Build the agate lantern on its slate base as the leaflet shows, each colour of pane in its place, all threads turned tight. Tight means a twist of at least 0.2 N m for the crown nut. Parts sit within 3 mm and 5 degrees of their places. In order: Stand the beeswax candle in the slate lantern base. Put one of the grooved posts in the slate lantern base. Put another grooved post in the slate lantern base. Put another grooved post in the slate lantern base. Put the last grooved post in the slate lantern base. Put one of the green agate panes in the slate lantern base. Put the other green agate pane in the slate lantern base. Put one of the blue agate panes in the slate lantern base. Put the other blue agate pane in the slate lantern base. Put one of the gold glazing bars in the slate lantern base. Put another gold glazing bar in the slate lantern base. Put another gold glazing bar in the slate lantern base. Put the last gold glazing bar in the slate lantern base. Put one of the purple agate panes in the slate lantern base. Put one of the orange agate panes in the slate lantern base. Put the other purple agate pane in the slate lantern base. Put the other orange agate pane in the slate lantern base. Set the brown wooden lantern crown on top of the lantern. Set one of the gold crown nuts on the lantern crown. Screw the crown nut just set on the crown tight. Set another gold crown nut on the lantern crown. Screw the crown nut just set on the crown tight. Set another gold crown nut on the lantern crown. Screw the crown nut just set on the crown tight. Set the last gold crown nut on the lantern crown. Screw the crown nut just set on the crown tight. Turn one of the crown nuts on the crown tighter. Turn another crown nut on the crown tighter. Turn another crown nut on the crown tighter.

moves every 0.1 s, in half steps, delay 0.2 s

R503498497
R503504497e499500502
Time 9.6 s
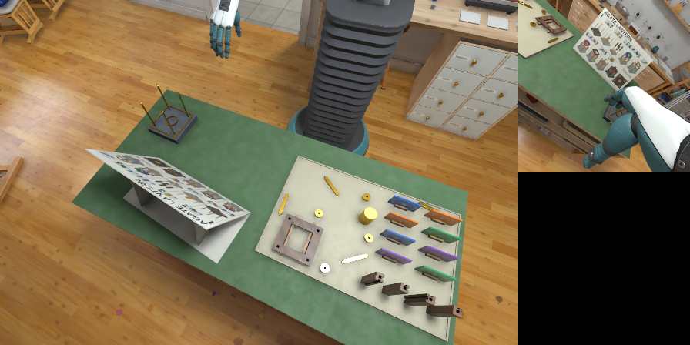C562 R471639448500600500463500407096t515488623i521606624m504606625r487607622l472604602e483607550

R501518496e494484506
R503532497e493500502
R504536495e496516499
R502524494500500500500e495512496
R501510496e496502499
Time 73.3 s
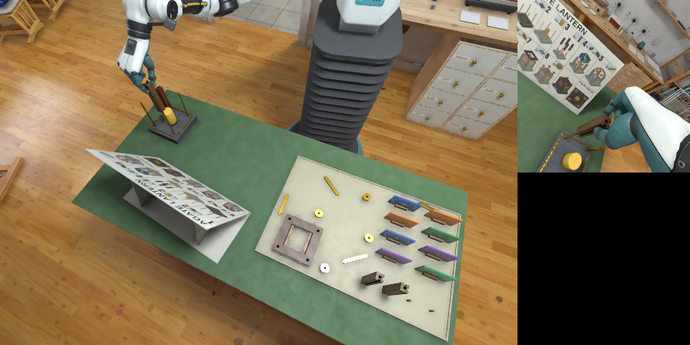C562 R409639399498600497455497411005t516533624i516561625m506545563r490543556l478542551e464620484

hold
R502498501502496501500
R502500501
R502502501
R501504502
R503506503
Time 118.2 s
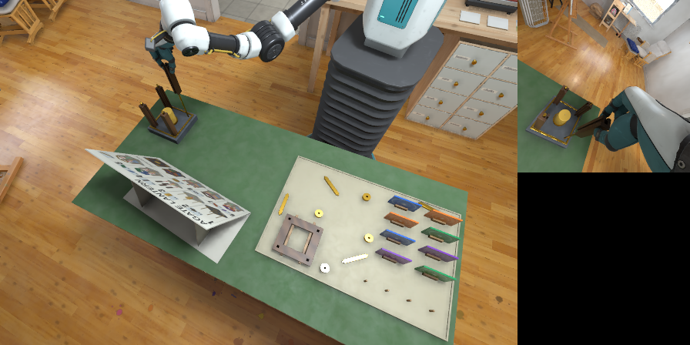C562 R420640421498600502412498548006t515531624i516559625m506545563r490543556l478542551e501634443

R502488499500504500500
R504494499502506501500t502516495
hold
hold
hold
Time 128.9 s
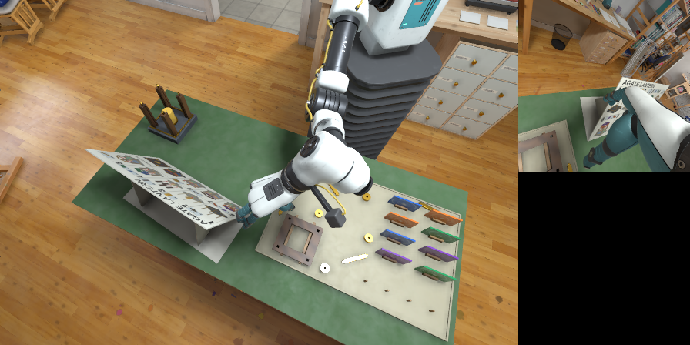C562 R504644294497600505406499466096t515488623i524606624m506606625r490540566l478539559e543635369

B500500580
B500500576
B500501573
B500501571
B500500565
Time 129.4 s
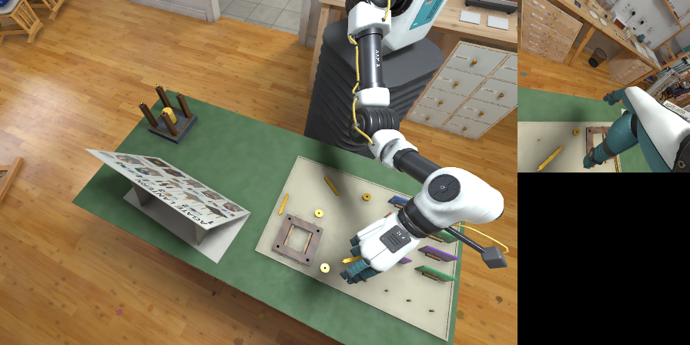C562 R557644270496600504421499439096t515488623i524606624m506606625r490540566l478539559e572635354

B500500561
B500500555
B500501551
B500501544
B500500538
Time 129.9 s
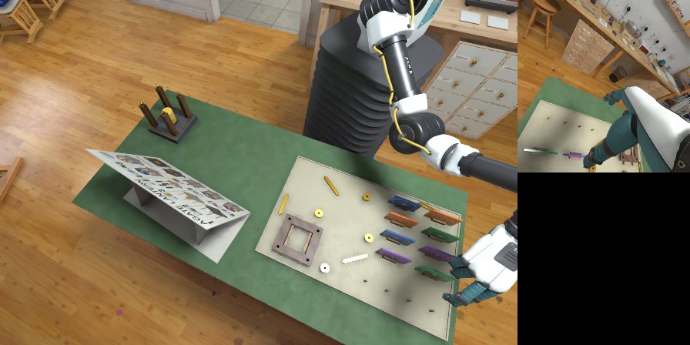C562 R603644264495600503438499422096t515488623i524606624m506606625r490540566l478539559e597635348

B500500532
B500500525
B500500518
B500500511
hold
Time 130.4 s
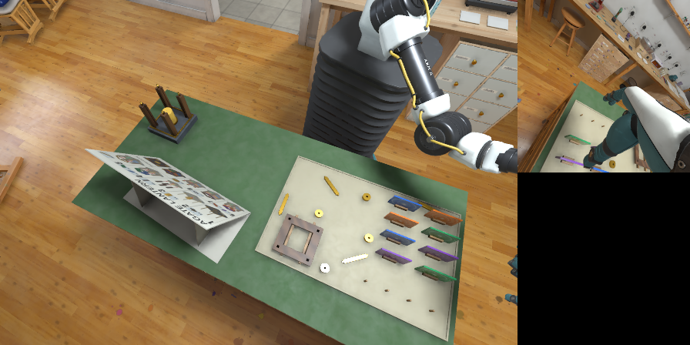C562 R629644265495600502449499414096t515488623i524606624m506606625r490540566l478539559e612635348

hold
hold
R494506505t500511501i500486501m500488500
R492514506
R490518505498498499500t500514501i500487500m500488500
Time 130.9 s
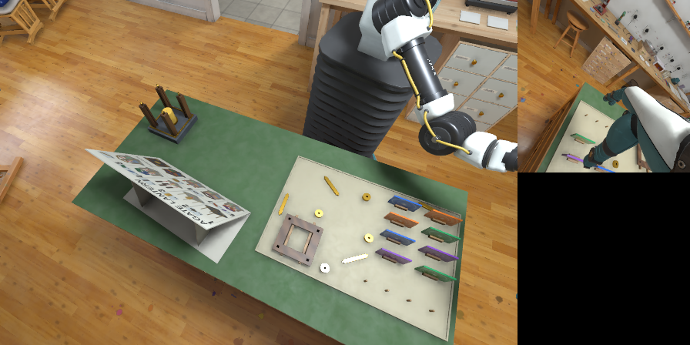C562 R633644266495600502451499413096t515488623i524606624m506606625r490540566l478539559e614635348

R488518505t500512500i500490500m500488500
R488520507501498498500t500513500i500488500m500488500
R488518507501498498500t500513500i500488500m500488500
R488518507t500512500i500489500m500488500
R490518505498498499500t500510500i500488500m500488500
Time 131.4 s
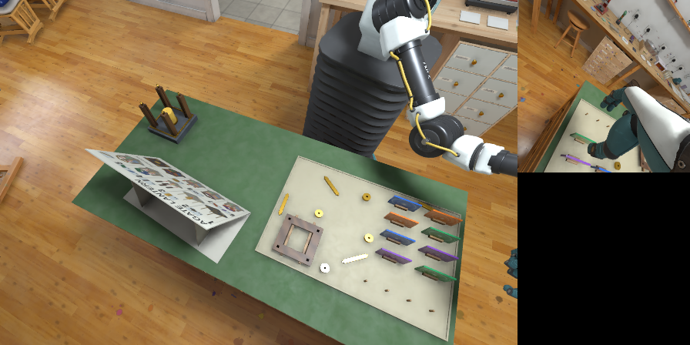C562 R630649266496600501452499412064t515507624i524585626m506587625r490540566l478539559e609640349

R490520505499498498500t500509500i500488500m500488500
R488518507t500509500i500487500m500488500
R488518507500498500500t500510500i500494500m500489500
R490518505500498500500t500509500i500495500m500495500
R490518505499498498500t500504500m500497500
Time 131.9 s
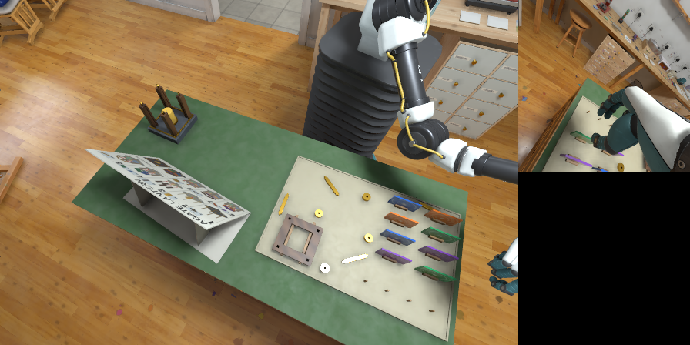C562 R627655267497600501453499412030t515523625i524566626m506569625r490540566l478539559e603644350

R490518505t500500499i500499500
R490520505500498500500t500504499i500497499m500496499r500500499
R490520505500498500500t500500499i500499500m500499500r500501500
R490520505t500505499i500498499m500498499r500500499
R490518505499498498500t501508498i499496499m500497499r500500497l501500498
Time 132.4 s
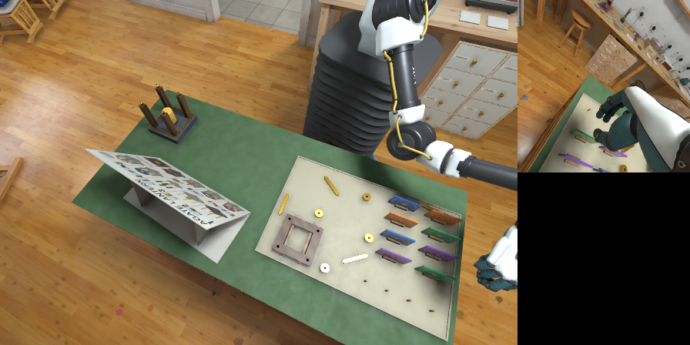C562 R625661268498600501455499411017t515530624i524561625m506562625r490540566l478539559e598648352

R491518503t501511497i499495498m500495498r500500497
R493520504t501508498m500497498r500500497l501500497
R492520506500498500500t499494502i501504501m500504501r500500502l500500502
R492520506i501506502m500505502r500500502l500500502
R493520504
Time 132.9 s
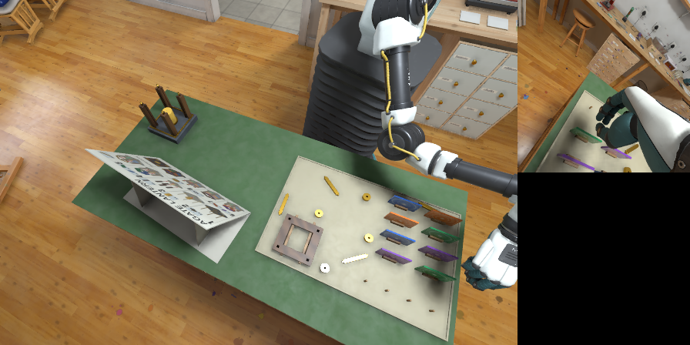C562 R622668268499600500456500410000t516541621i523556624m506557623r490540563l479539557e593651353

R493520504r500500501l500500501
R493520504499498498500r500500501
R494520506
R494520505
R494520505
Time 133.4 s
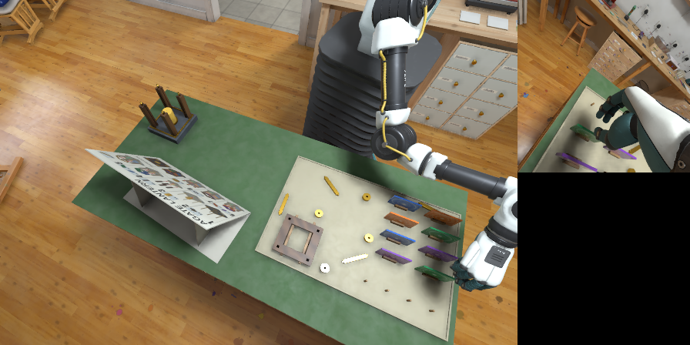C562 R620674269499600500458500409014t515532624i524562625m506561625r490540566l479539559e589653355

R497522503
R497524503
R497536503
R499548504
R501542502
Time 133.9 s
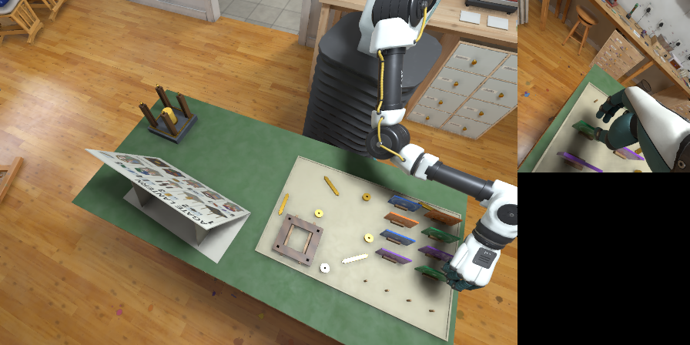C562 R619681269500600500458500409014t515532624i524562625m506561625r490540566l479539559e587656357

R501530502
R499514504
R499502504
hold
hold
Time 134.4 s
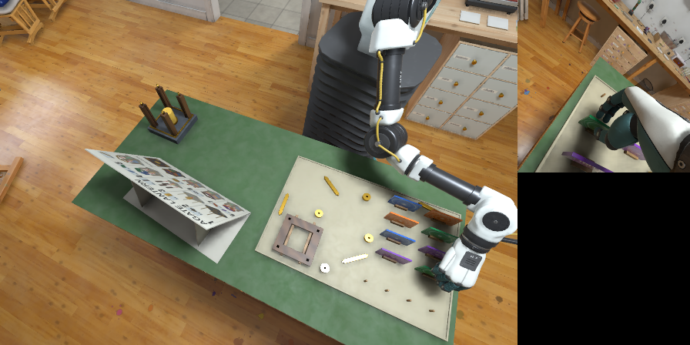C562 R619691269500600500458500409014t515532624i524562625m506561625r490540566l479539559e587658360

hold
Rt500504500i500495500m500495500
R502496501500502500500
Rt500504500i500494500m500495500
Rt500504500i500494500m500495500
Ri500494500m500495500
Rt500504501i500495500m500495500
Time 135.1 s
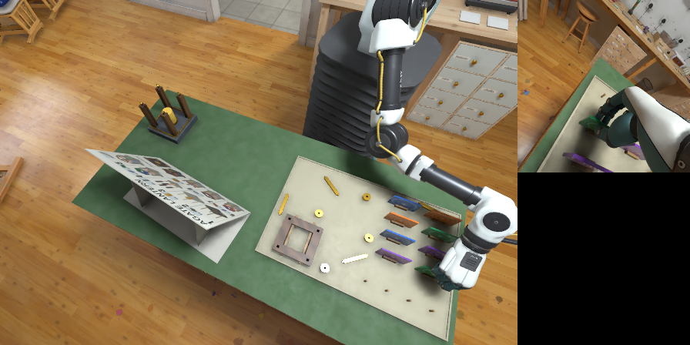C562 R619691269500600500457500410006t515536624i524557626m506557625r490540566l479539559e588658360

Rt500504499i499498499m500499499
Rt501510497i499497498m500498498r500500498l500500498
Rt502514494i498495497m500496497r500500497l501500497
R499494502t502512495
R499478504t501513495i498491497m499492497r500500497l501501497
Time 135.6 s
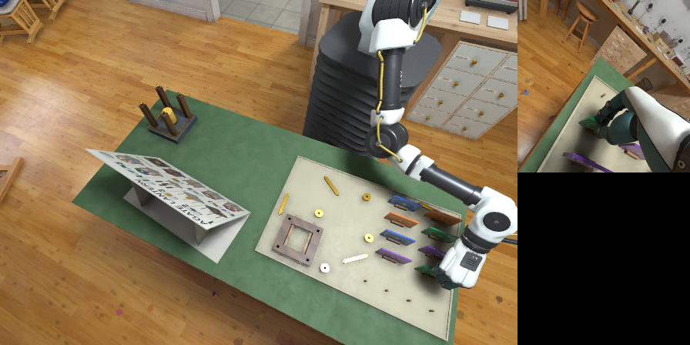C562 R619691269500600500457500410002t515537625i524554626m506554626r490540566l479539559e588658360

R499456504r500500497
R499426502m499493497l500500498
R501400502t502513496r500500497l500500498
R501384502
R499380502i498493498r500501497l500501498
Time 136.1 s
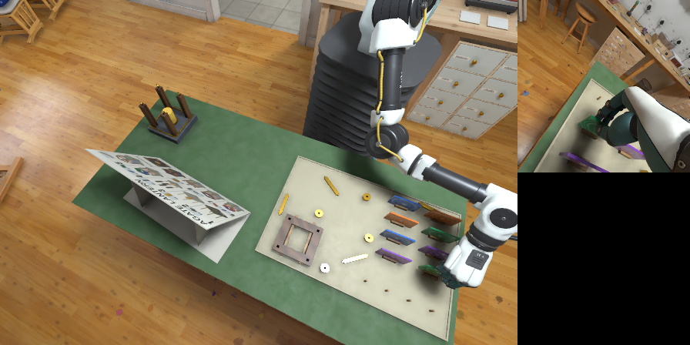C562 R619683269500600500457500410000t515538624i524553626m506554626r490540561l479540555e587656358

R499398502
R499422502
R499458504i498493497r500501498l500501498
R499484504
hold
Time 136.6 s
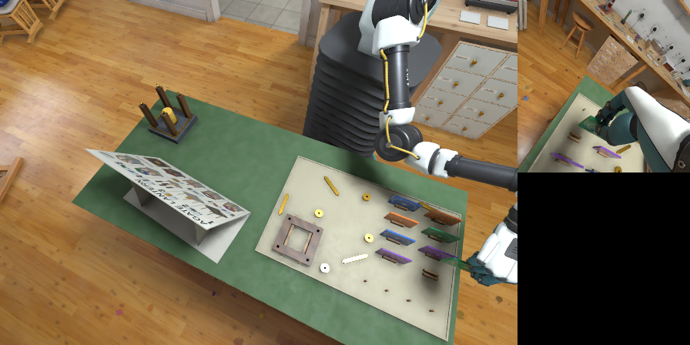C562 R619657269500600500457500410000t515538624i524553626m506553626r490541558l479541552e591648350

Rr499502499
R501496502
hold
B500500499
B499499493
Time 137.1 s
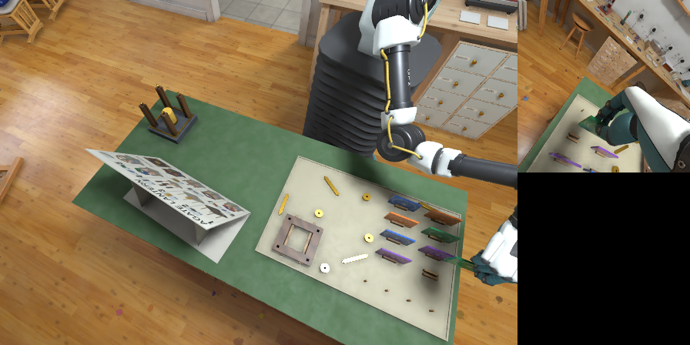C562 R619655269500600500457500410000t515538624i523553626m506553626r490543556l478542551e591647350

B497498483
B495497474
B494497466
B493496458
B491495450
